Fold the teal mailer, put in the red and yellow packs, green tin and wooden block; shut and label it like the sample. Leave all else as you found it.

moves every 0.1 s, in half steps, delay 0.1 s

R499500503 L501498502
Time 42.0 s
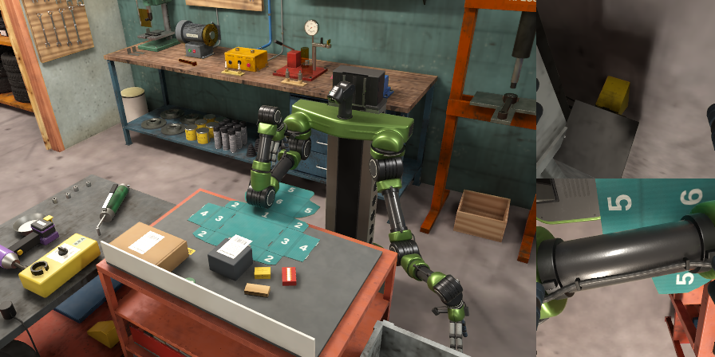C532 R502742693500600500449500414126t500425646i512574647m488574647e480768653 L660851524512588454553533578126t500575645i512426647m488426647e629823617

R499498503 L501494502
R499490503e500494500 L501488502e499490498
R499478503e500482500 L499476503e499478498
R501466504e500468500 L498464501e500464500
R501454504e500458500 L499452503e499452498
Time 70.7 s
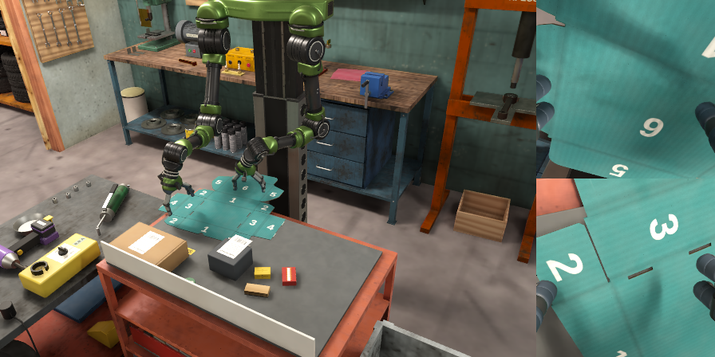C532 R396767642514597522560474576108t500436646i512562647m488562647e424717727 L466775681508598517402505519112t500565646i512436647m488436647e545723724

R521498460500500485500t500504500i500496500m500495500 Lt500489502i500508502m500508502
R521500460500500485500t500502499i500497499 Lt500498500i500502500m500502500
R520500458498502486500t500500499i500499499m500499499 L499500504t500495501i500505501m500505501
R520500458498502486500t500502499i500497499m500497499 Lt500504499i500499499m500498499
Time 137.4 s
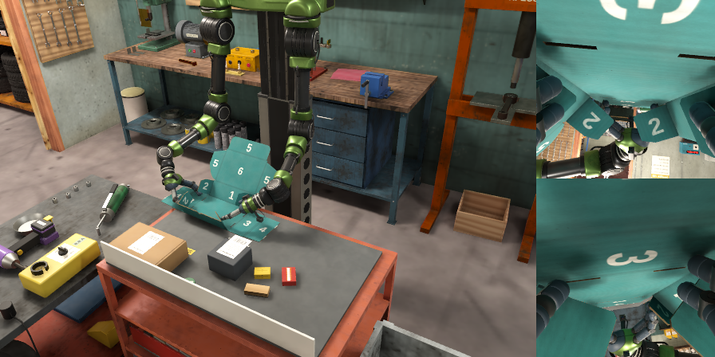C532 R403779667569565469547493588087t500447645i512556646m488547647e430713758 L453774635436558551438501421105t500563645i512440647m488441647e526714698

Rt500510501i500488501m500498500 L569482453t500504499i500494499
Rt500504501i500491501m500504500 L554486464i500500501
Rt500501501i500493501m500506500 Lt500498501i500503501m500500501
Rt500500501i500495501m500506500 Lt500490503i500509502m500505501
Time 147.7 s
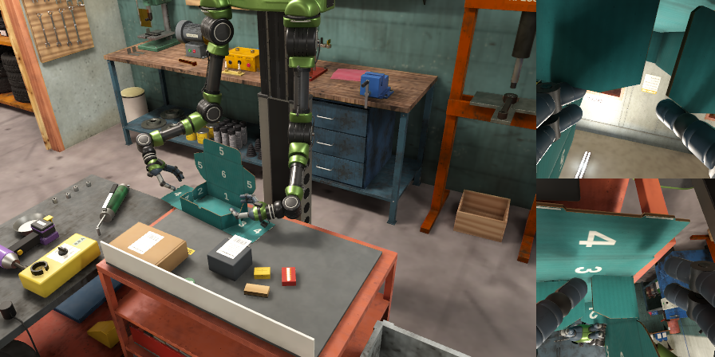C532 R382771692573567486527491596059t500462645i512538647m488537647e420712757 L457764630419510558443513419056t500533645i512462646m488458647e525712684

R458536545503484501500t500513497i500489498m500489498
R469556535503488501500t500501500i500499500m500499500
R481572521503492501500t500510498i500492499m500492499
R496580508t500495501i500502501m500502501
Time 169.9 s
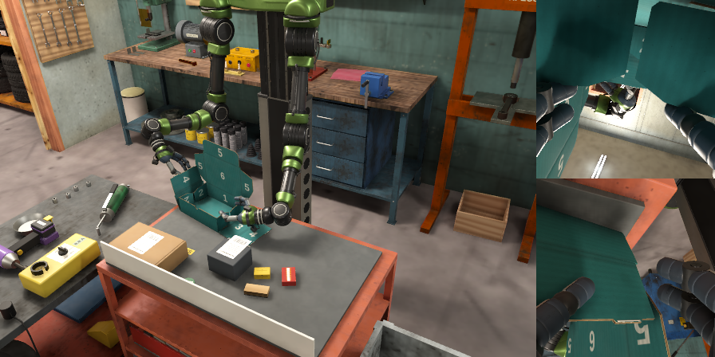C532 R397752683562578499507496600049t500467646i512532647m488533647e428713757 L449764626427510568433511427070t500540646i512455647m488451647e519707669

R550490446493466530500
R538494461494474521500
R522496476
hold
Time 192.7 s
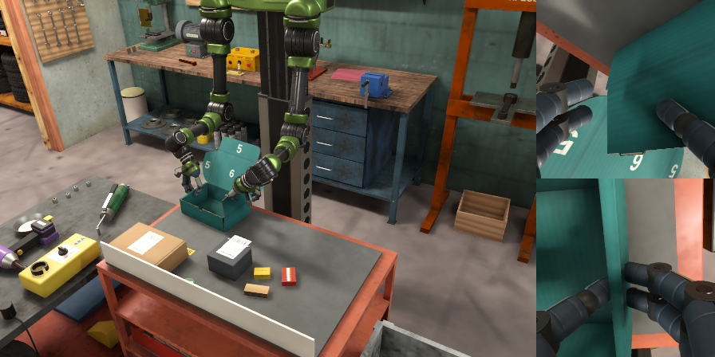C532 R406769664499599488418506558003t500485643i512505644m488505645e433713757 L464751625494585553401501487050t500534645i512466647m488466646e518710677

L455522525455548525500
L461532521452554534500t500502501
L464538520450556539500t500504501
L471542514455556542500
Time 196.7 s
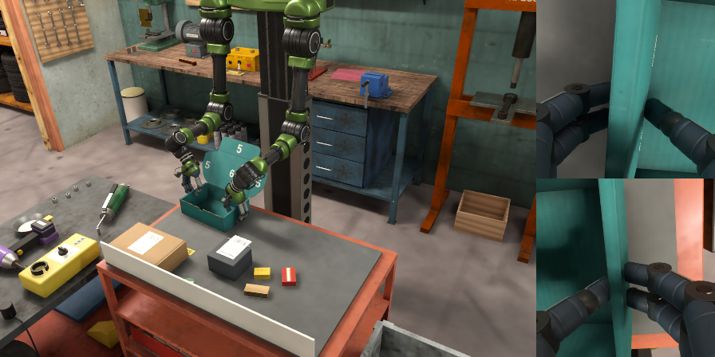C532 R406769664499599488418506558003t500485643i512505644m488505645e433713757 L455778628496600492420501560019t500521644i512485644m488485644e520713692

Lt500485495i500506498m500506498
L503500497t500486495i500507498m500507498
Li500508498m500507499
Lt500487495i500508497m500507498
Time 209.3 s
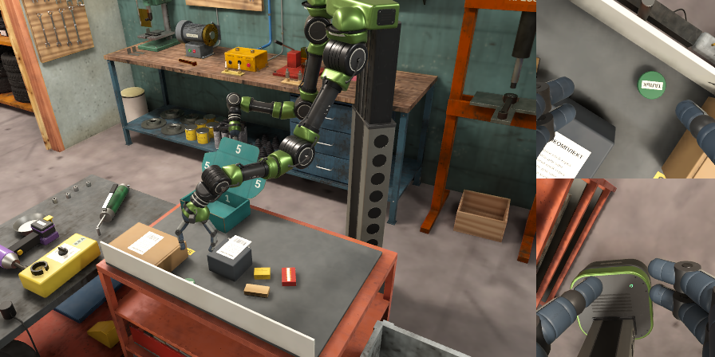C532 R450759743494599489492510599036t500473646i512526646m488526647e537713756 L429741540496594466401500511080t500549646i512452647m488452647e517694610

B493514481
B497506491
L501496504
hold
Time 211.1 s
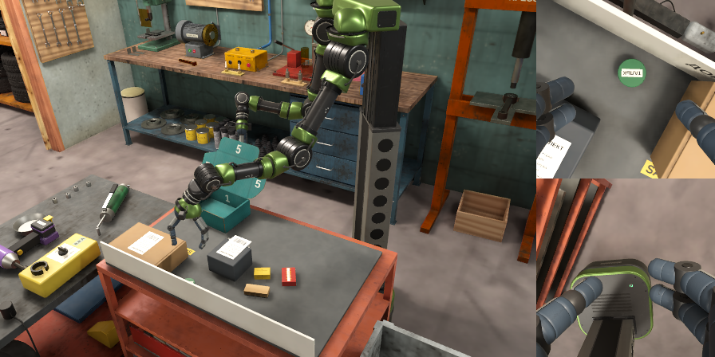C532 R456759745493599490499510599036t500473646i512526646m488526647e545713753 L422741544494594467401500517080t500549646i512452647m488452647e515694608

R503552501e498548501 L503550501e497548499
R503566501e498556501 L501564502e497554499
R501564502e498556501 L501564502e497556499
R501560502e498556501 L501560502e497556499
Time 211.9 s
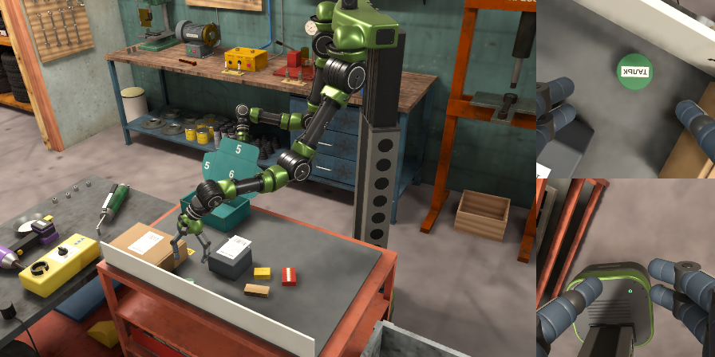C532 R456776745493599490499510599036t500473646i512526646m488526647e545728753 L422758544494594467401500517080t500549646i512452647m488452647e515709608

hold
hold
hold
L496524495500502500500t500499500i500501500m500501500
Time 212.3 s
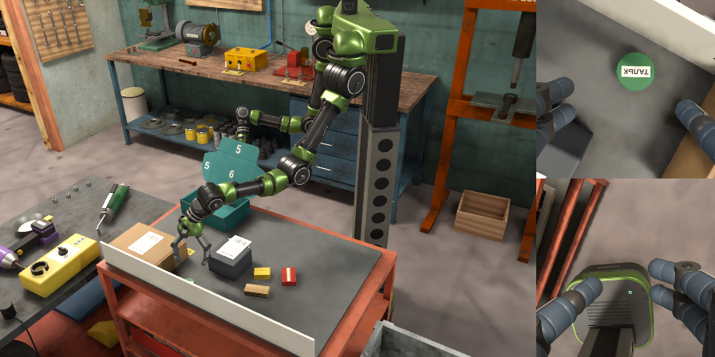C532 R456778745493599490498510599036t500473646i512526646m488526647e545731753 L422759544494594467401500517080t500549646i512452647m488452647e515713608

L488548487500504500500t500495500i500503500m500503500
L483570480500506500500t500499500i500501500m500501500
L483574478498508501500t500496500i500504500m500503500
L487566479t500499500i500501500m500501500
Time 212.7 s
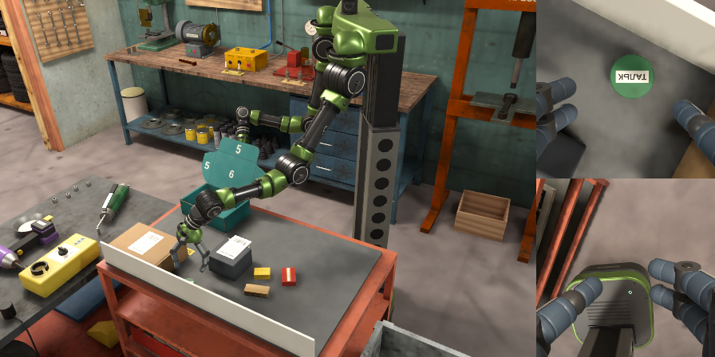C532 R456778745493599490499510599036t500473646i512526646m488526647e545731753 L420767542494594467402500519076t500547646i512454647m488454647e513711606

L493556483t500496500i500503500m500503500
L495546485i500503500m500503500
L498542488t500498500i500502500m500502500
L499528492t500494500i500505500m500504500
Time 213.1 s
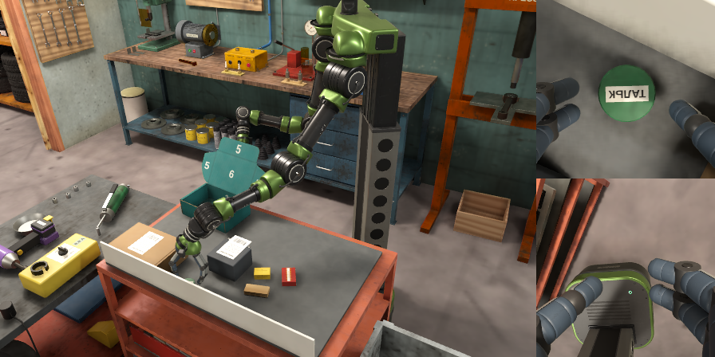C532 R456778745493599490499510599036t500473646i512526646m488526647e545731753 L418776539493594466402500521070t500543646i512457647m488457647e510707603

Lt500499500i500501500m500501500
Lt500495500i500504500m500504500
Li500504500m500504500
Lt500495500i500505500m500505500
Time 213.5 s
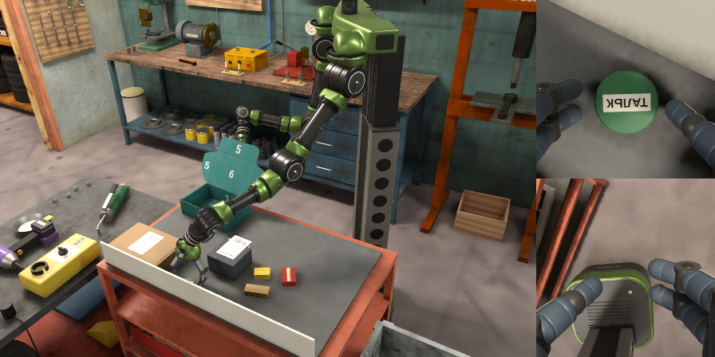C532 R456778745493599490499510599036t500473646i512526646m488526647e545731753 L418779538493594466402500521064t500540646i512459647m488458647e508704601

Lt500495500i500505500
Lt500495500i500505500m500505500
Lt500495500i500505500
Lt500494500i500505500
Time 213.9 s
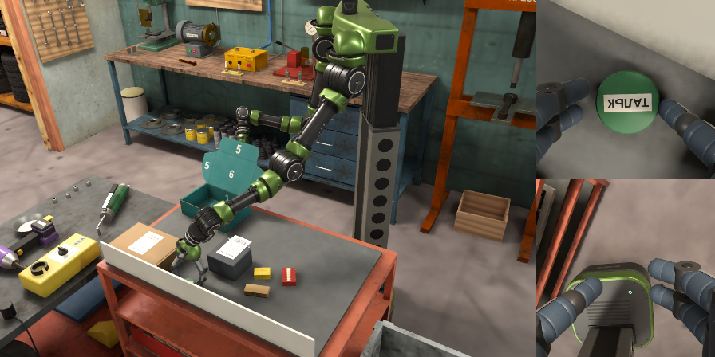C532 R456778745493599490499510599036t500473646i512526646m488526647e545731753 L418779538493594466402500521055t500534646i512465647m488459647e508704601

Lt500494500i500505500
Lt500494500i500505500m500501500
Lt500498500i500502500
Lt500496499i500505499m500504500
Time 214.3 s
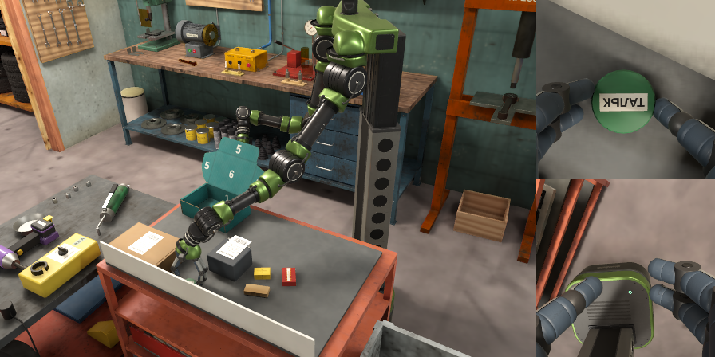C532 R456778745493599490499510599036t500473646i512526646m488526647e545731753 L418779538493594466402500521049t500529646i512468647m488459647e508704601

Lt500493497i500508498m500508499
Lt500492497i500509498m500509499
Lt500491498i500510498m500509499
Li500511498m500504500
Li500512497
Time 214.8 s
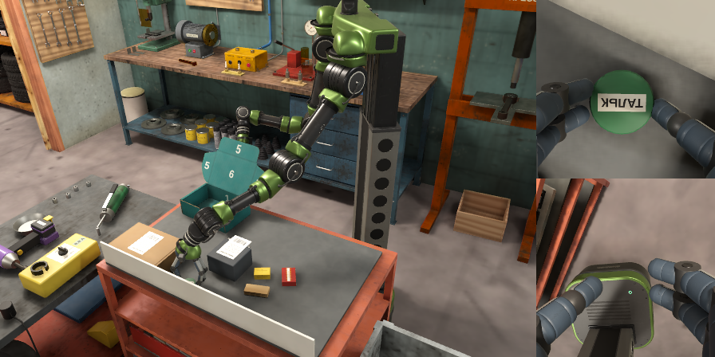C532 R456778745493599490499510599036t500473646i512526646m488526647e545731753 L418779538493594466402500521044t500527645i512468647m488465646e508704601

Lt500492498m500500501
hold
hold
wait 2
L503470501
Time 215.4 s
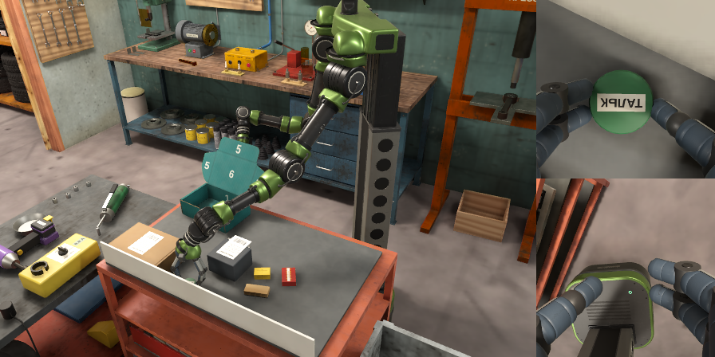C532 R456778745493599490499510599036t500473646i512526646m488526647e545731753 L418779538493594466402500521043t500527645i512467647m488466646e508704601

L502442506500502500500
L508420533501508502500t500493498i500512498m500502499
L516418569500516500500
L525426612500522500500
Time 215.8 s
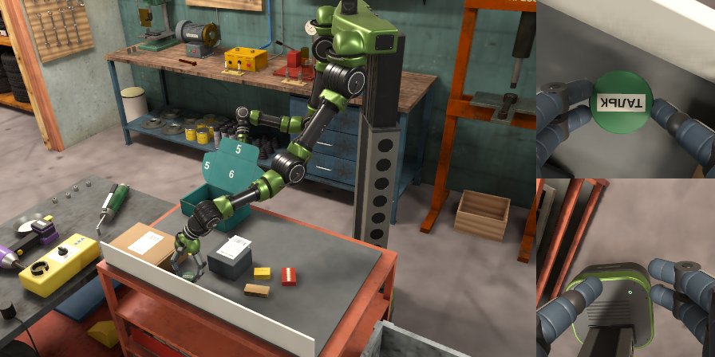C532 R456778745493599490499510599036t500473646i512526646m488526647e545731753 L418771540492594467403500523043t500527645i512467647m488466646e510707603

L530432641500524500500
L537442669500524500500
L541448688500526500500
L544456704500526500500
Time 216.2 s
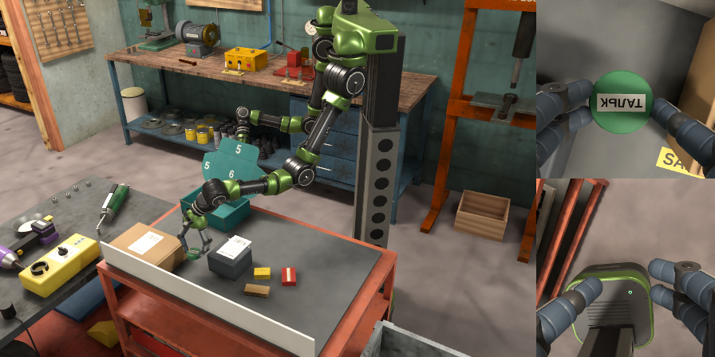C532 R456778745493599490499510599036t500473646i512526646m488526647e545731753 L422761562487594468407499536043t500527645i512467647m488467646e520718614

L546464710500526500500
L547472712501526497500
L545480708501526497500
L541488695501526497500
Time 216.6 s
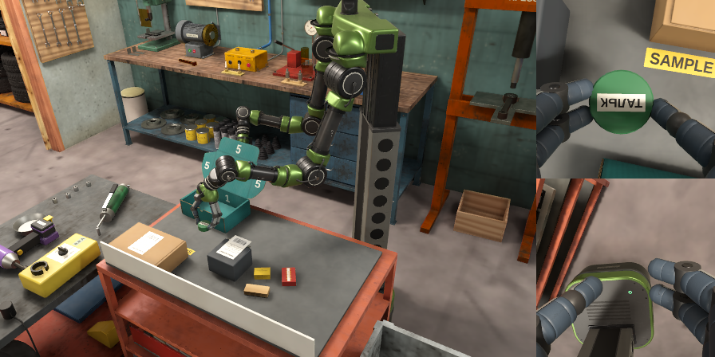C532 R456778745493599490499510599036t500473646i512526646m488526647e545731753 L429755595483594469413500549043t500527645i512467647m488467646e532726628

L538496679502526499500
L532506653502526499500
L527518626502524499500
L518544582500518500500
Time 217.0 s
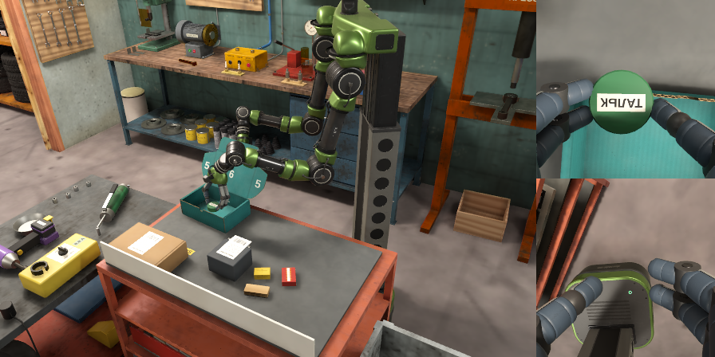C532 R456778745493599490499510599036t500473646i512526646m488526647e545731753 L435755623479594472421500561043t500527645i512467647m488467646e541730637

L510570545
L505590517
L503596503
L502580499
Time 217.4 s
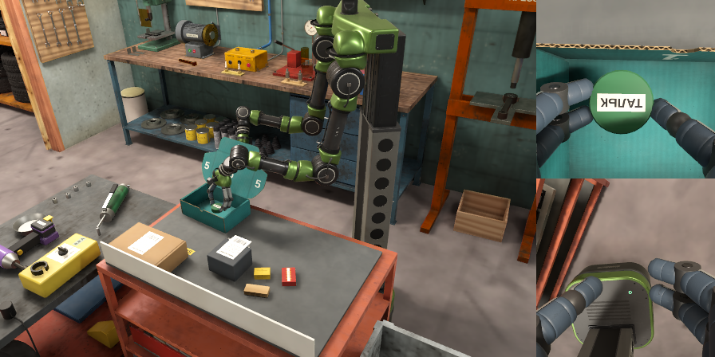C532 R456778745493599490499510599036t500473646i512526646m488526647e545731753 L436766631478594473424501565043t500527645i512467647m488467646e546731639

L502562499
L502546499
L503536501
L502524499
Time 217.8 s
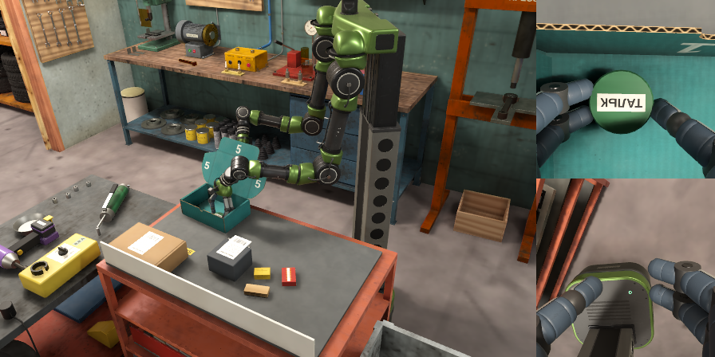C532 R456778745493599490499510599036t500473646i512526646m488526647e545731753 L436776631478594474424500565043t500527645i512467647m488467646e548731639

hold
hold
hold
hold
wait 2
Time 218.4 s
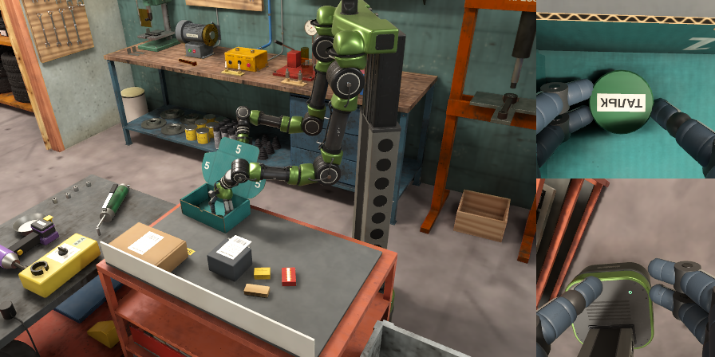C532 R456778745493599490499510599036t500473646i512526646m488526647e545731753 L436778631477594474424500565043t500527645i512467647m488467646e548731639

L504498499
hold
Lt500494499
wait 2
Lt500497499i500506499
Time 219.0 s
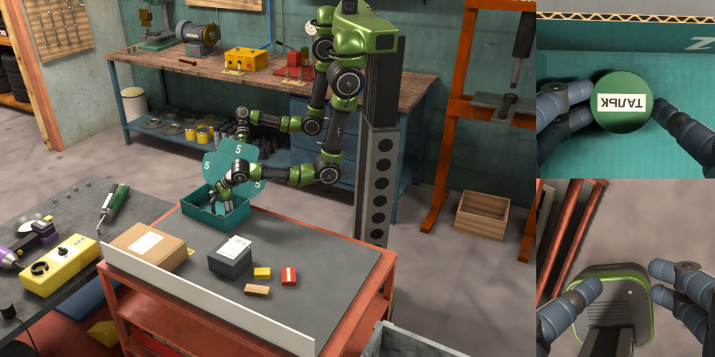C532 R456778745493599490499510599036t500473646i512526646m488526647e545731753 L436778631477594474424500565043t500527645i512468647m488468646e549731639

Lt500499500i500499500
Lt500501500i500498500m500498500
Lt500502500i500497500m500497500
Lt500504500i500497500m500495500
Lt500510500i500493500m500493500
Li500496500m500496501
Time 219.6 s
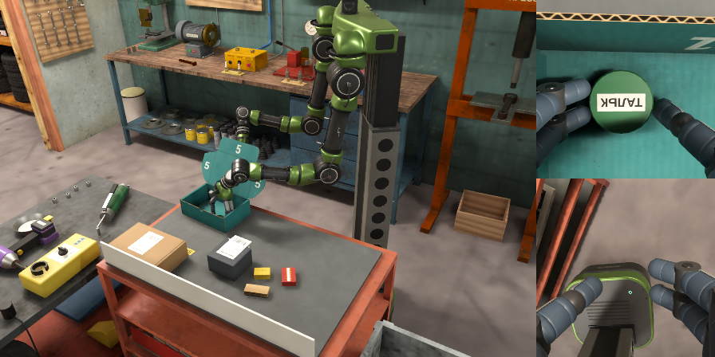C532 R456778745493599490499510599036t500473646i512526646m488526647e545731753 L436778631477594474424500565049t500531645i512464647m488464646e549731639

Lt500507500i500498500
hold
Lt500502500
hold
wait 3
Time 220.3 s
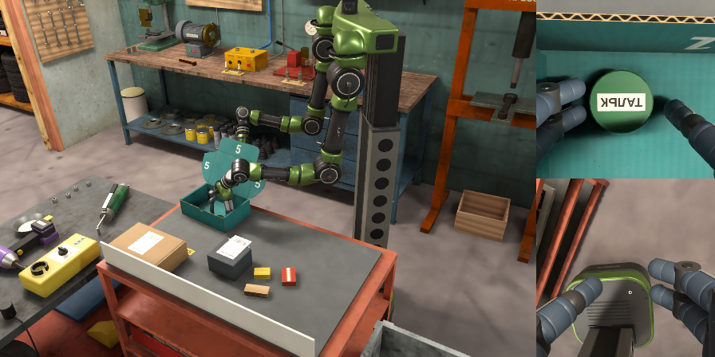C532 R456778745493599490499510599036t500473646i512526646m488526647e545731753 L436778631478594474424500565061t500539645i512461647m488461647e549731639

L502486499
L502466499
L502440499
L502418499
L502406499
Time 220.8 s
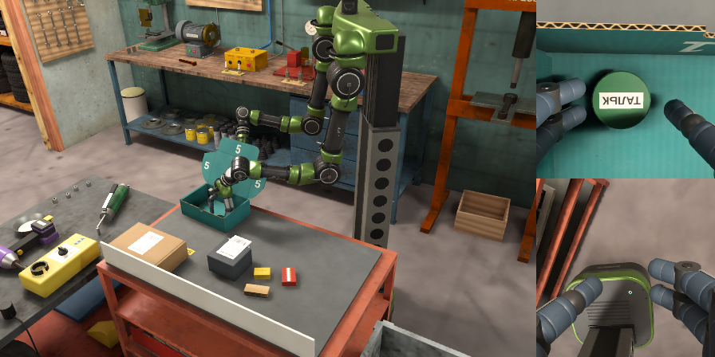C532 R456778745493599490499510599036t500473646i512526646m488526647e545731753 L436774631477594474424500566061t500539645i512461647m488461647e548731639

L502398499
L503412501
L502442499
hold
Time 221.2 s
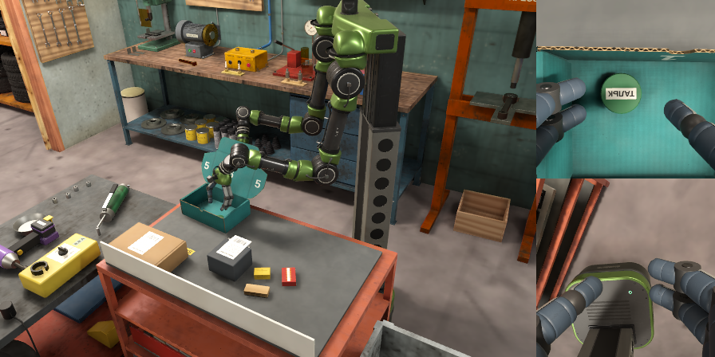C532 R456778745493599490499510599036t500473646i512526646m488526647e545731753 L436759631477594474424500565061t500539645i512461647m488461647e546731639

L502490499
hold
hold
L534496456506490498500t500501500i500499500m500499500
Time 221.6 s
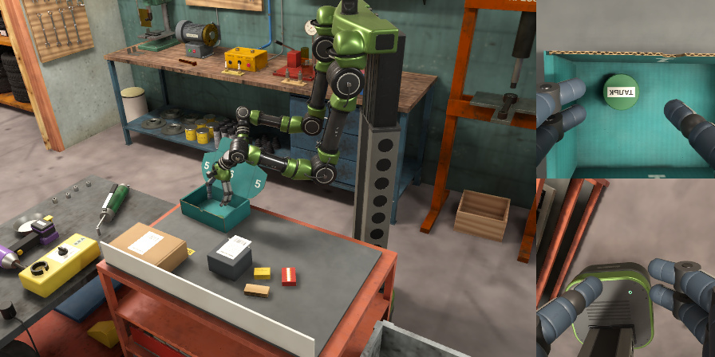C532 R456778745493599490499510599036t500473646i512526646m488526647e545731753 L436756631477594474424500565061t500539645i512461647m488461647e544731639

L568492409510480497500t500502500i500498500m500498500
L598490368513472496500
L614490350515470495500t500503500i500498500m500497500
L620492344515468495500m500498500
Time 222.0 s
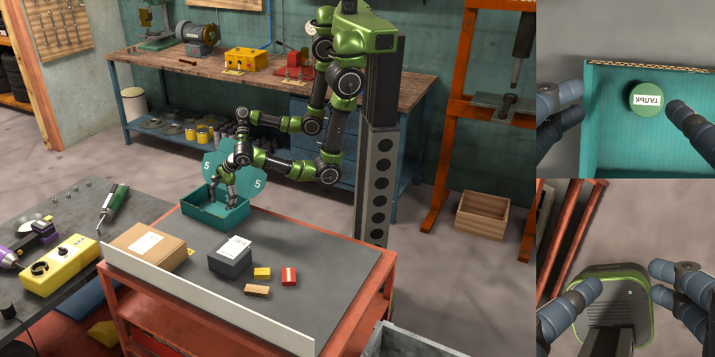C532 R456778745493599489499510599036t500473646i512526646m488526647e545731753 L444755620481595476419499559064t500541645i512460647m488460647e550731637

L625496338515468493500t500503500i500498500m500498500
L627500338515468493500m500498500
L627504338515468493500t500502500i500497500m500497500
L625508340515468493500m500498500
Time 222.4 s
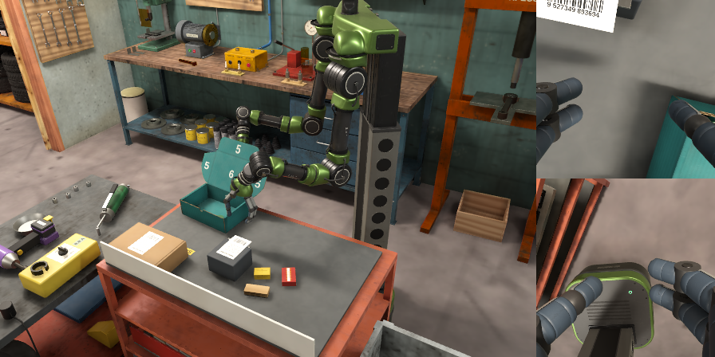C532 R456778745493599489499510599036t500473646i512526646m488526647e545731753 L463754595487597482410496544069t500544645i512458647m488458647e557732636

L624510343513468494500t500502500i500497500m500498500
L620514348512470492500m500498500
L614518357512470492500t500503500i500498500m500497500
L607522367514470491500i500498500m500498500
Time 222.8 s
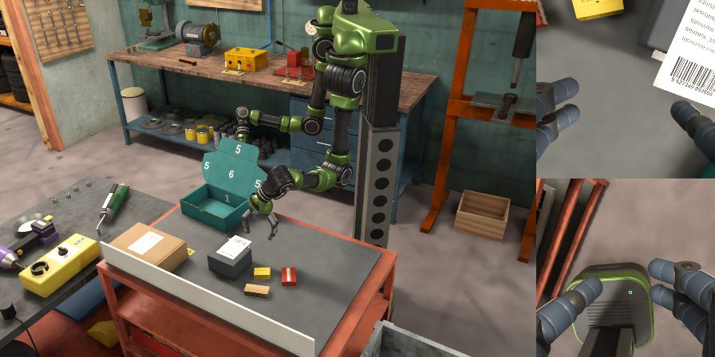C532 R456778745493599489499510599036t500473646i512526646m488526647e545731753 L483756570492599488404496528073t500545645i512455647m488456647e557732633

L600526378515468493500t500503500i500498500m500498500
L587530392515468493500i500498500m500498500
L574532409513470494500
L550524440509478495500m500499500
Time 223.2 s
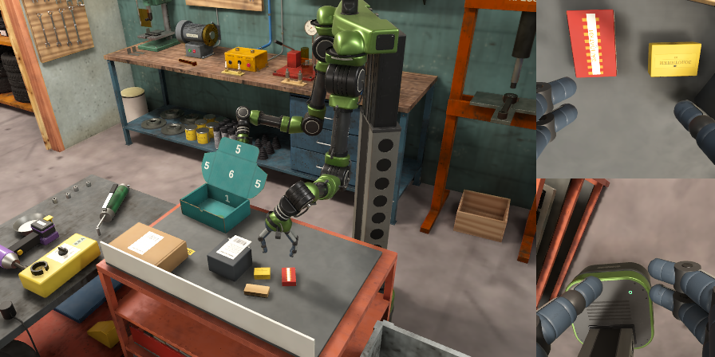C532 R456778745493599490499510599036t500473646i512526646m488526647e545731753 L499760550497600496401498511077t500548645i512454647m488454647e555731624

L530514469
hold
hold
hold
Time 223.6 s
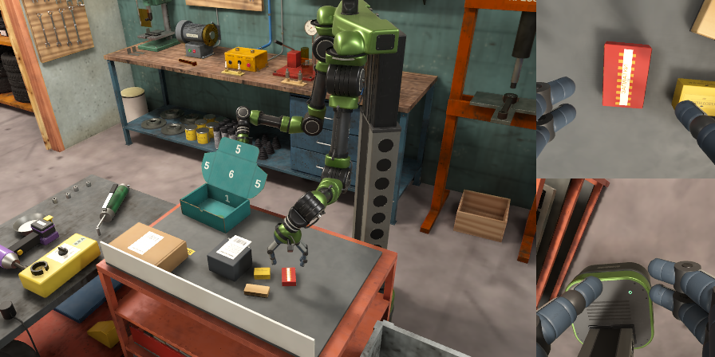C532 R456778745493599490499510599036t500473646i512526646m488526647e545731753 L505764543500600500400500501079t500549645i512453647m488453647e555730620

hold
hold
L501528502t500499500
L501554504t500495500i500503500m500503500
L503570503t500496500
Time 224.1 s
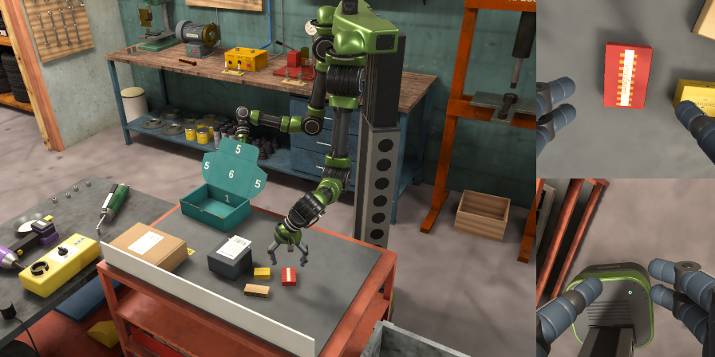C532 R456778745493599490499510599036t500473646i512526646m488526647e545731753 L505764543500600500400500501079t500548645i512453647m488453647e555730620

L503568503500498500500i500502500m500502500
L503560501t500494500i500505500m500505500
L503552501t500499500i500500499m500501500
L503534501t500496500i500503500m500503500
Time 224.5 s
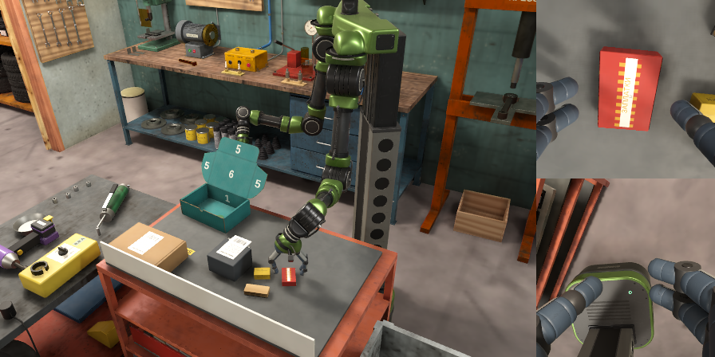C532 R456778745493599490499510599036t500473646i512526646m488526647e545731753 L505775543500600500400500501071t500544645i512456647m488455647e556730622

L501518502t500499500i500503500m500503500
Lt500496500i500503500
Li500503500m500503500
Lt500495500i500505500m500505500
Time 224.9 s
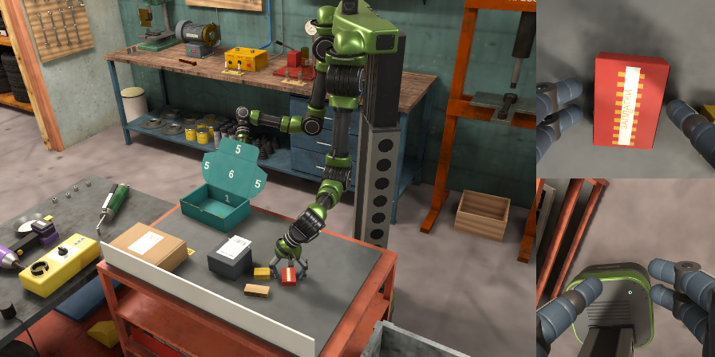C532 R456778745493599490499510599036t500473646i512526646m488526647e545731753 L505780543500600500400500501065t500541645i512459647m488459647e556730622

L503498501t500495500i500505500m500505500
Lt500495500i500505500m500505500
Lt500495500i500505500m500505500
Lt500495500i500505500m500505500
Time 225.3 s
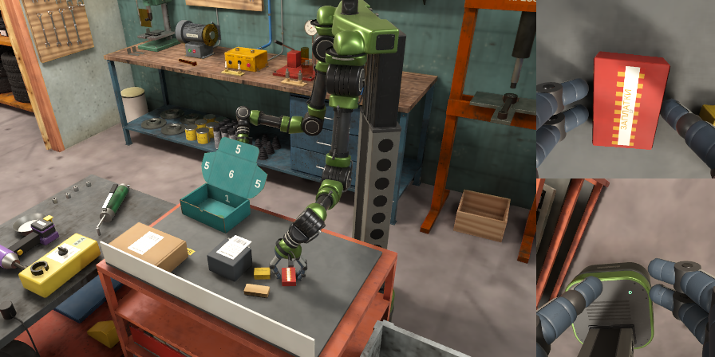C532 R456778745493599490499510599036t500473646i512526646m488526647e545731753 L505780543500600500400500501055t500535645i512464647m488464647e556730622

Lt500495500i500505500m500505500
Lt500495500i500505500m500505500
Lt500500501i500505500m500505500
Lt500498500i500502500m500502500
Lt500494498i500504499m500504499
Lt500489497i500505499m500505499
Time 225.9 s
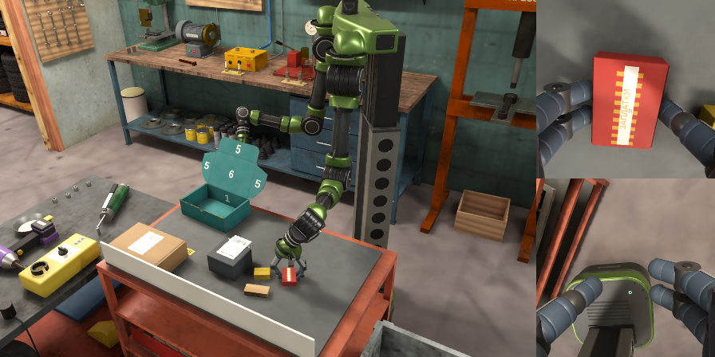C532 R456778745493599490499510599036t500473646i512526646m488526647e545731753 L505780543500600500400500501046t500532646i512469647m488469647e556730622

Lm500506498
Li500507498m500508498
hold
hold
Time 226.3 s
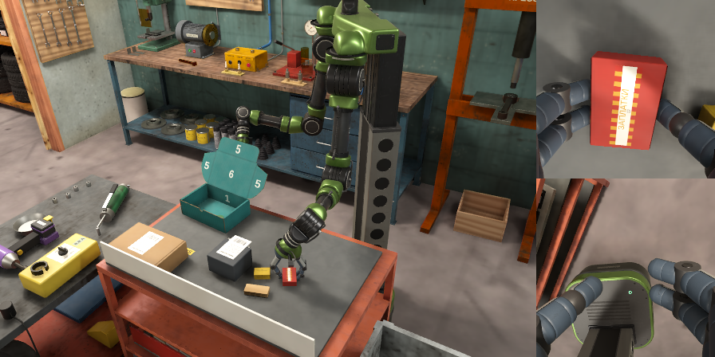C532 R456778745493599490499510599036t500473646i512526646m488526647e545731753 L505780543500600500400500501044t500530645i512469647m488469647e556730622

hold
hold
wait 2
L503470501
L499442504500502500500
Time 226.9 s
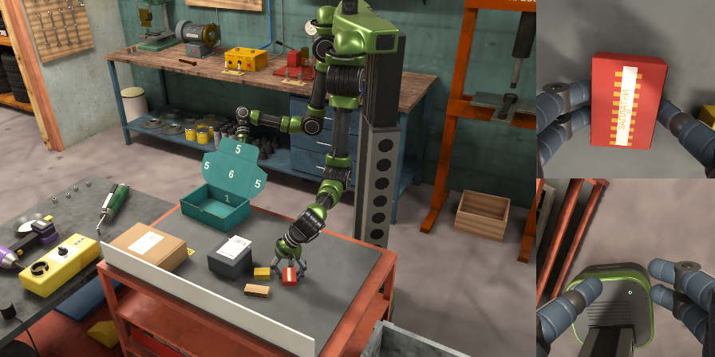C532 R456778745493599490499510599036t500473646i512526646m488526647e545731753 L505780543500600500400500501044t500530645i512469646m488469646e556730622

L489424525498508501500
L472424551500516500500
L455432582500522500500
L443438604500524500500
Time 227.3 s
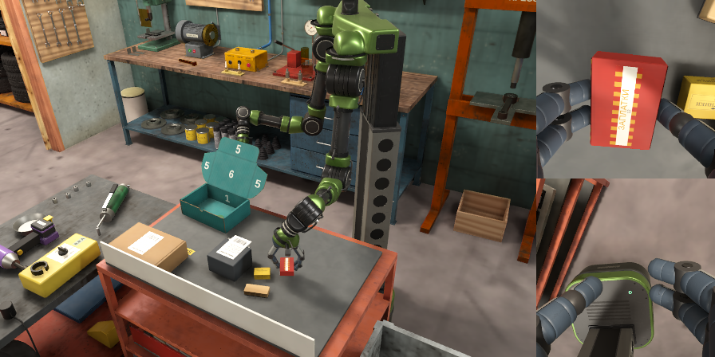C532 R456778745493599490499510599036t500473646i512526646m488526647e545731753 L503769547500600499400500505044t500530645i512469646m488469646e556731623

L431446625500526500500
L421452641500526500500
L413458654503526501500
L407464664503526501500
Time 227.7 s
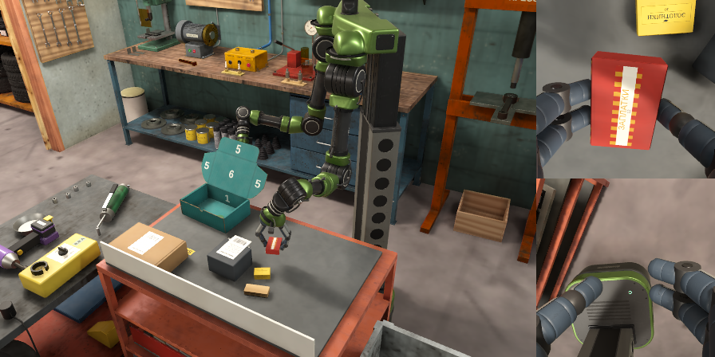C532 R456778745493599490499510599036t500473646i512526646m488526647e545731753 L491761566500600499402501519044t500530645i512469646m488469646e556732630

L402468672503526501500
L400474679503526501500
L398480680501524502500
L397486678503524501500
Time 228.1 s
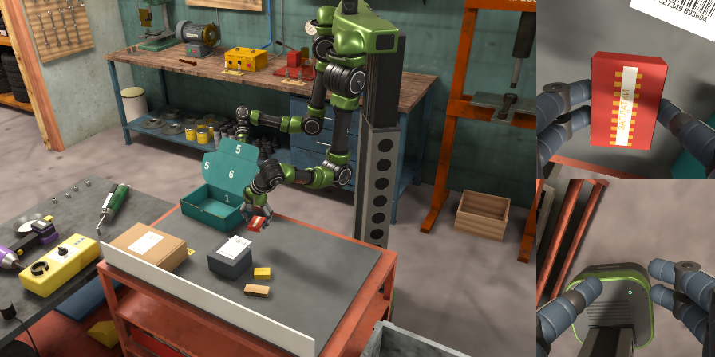C532 R456778745493599490499510599036t500473646i512526646m488526647e545731753 L476756593500600499406501533044t500530645i512469646m488469646e557732635

L398490673503524501500
L402494666503526501500
L406500654501526502500
L413506643501526502500
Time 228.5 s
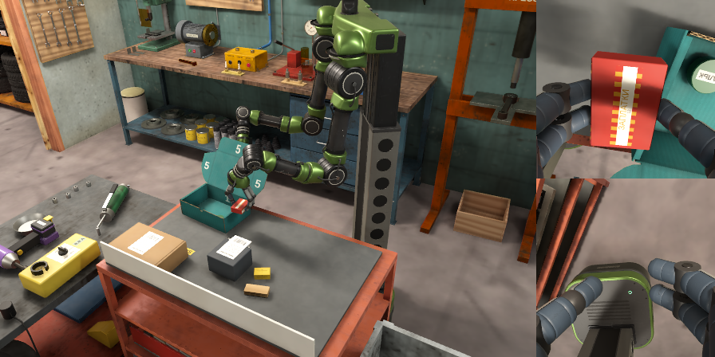C532 R456778745493599490499510599036t500473646i512526646m488526647e545731753 L460754621500600499411501546044t500530645i512469646m488469646e552732636

L422512624501526502500
L435518605503524501500
L458542572503518501500
L482568543
